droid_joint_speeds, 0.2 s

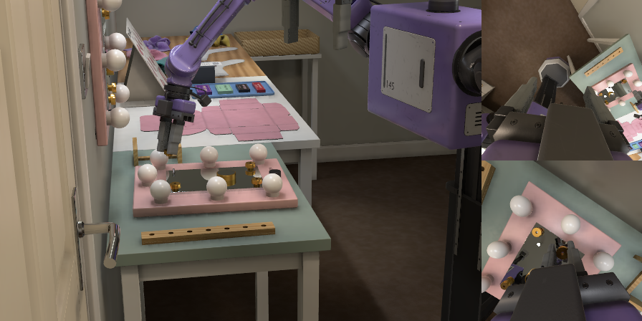R joints 139 36 -3 96 -9 -33 -37, 547 -394 113, 27 16 -95, 51 -86 0, 24. L joints 154 40 59 98 94 123 -146, 420 180 453, 0 0 -100, 46 -89 0, 94. Torso joints 765. Base. Camera 968 1364 662, -31 -90 -31, -94 33 -2

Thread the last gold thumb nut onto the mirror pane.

[-0.12, 0.35, -0.02, -0.13, -0.17, -0.07, -0.44, 1.00, 0.00, 0.00, 0.00, 0.00, 0.00, 0.00, 0.00, 0.00, 0.000, 0.000, 0.000, 0.00]
